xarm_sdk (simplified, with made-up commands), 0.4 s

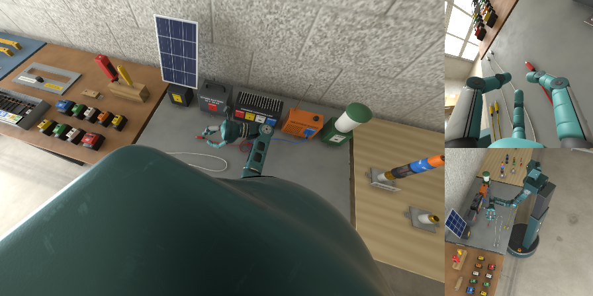R 316 334 72, -44 70 -56, 39 -41 -82, 32, tips 0 -24 152, 21 12 153, -22 12 152. Base. Head 41 64. Camera 76 41 720, 33 29 -90, 66 -75 0
arm.set_servo_cartesian([316.4, 333.8, 72.3, -124.3, -5.2, 36.1])
arm.set_gripper_position(186)
arm.move_thumb(0.0, -24.5, 152.3)
arm.move_index(20.9, 12.0, 152.6)
arm.move_middle(-21.5, 12.4, 152.2)
base.move(0.0, 0.0, 0.0)
head.move(41.4, 64.2)

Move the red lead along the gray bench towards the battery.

arm.set_servo_cartesian([313.9, 329.4, 71.2, -121.9, 0.0, 34.4])
arm.move_thumb(0.0, -24.7, 152.4)
arm.move_index(21.2, 12.1, 152.7)
arm.move_middle(-21.0, 12.0, 152.6)
